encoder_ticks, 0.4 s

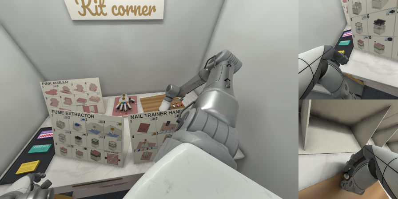R joints 14 100 -72 93 -26 51 43, 313 -534 25, 0 0 -100, 0 100 0, 23, tips 15 31 134, 25 70 135, 7 70 135, -11 44 71. L joints 13 9 -33 138 -9 -114 34, 469 134 133, 0 0 -100, -100 0 0, 104, tips 9 10 133, 25 -112 135, 6 -113 135, -11 -113 131. Torso joints 793. Base. Head -53 41. Camera 104 -70 660, 45 -60 -66, -80 -61 0
2204,3180,1232,3106,1750,2629,2532,23,15,31,134,25,70,135,7,70,135,-11,44,71,2197,2149,1669,3620,1949,753,2432,104,9,10,133,25,-112,135,6,-113,135,-11,-113,131,793,0,0,2048,1449,2518

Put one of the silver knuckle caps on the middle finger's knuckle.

2204,3178,1232,3104,1749,2627,2532,14,16,36,134,25,66,135,7,65,135,-11,44,71,2197,2149,1669,3620,1949,753,2432,104,9,10,133,25,-112,135,6,-113,135,-11,-113,131,793,0,0,2048,1450,2518
